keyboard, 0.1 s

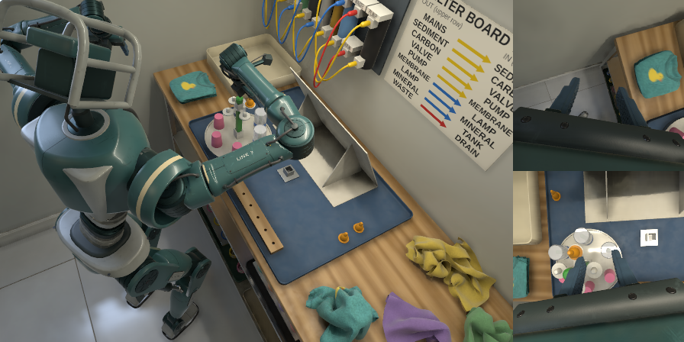R 43 781 874, 34 90 26, 61 0 -79, 42. L -449 786 1095, 1 91 42, 100 0 -2, 59. Base. Camera 1877, 5 80 60, 100 -6 0

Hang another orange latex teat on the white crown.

R> d16 f5 s16 e2
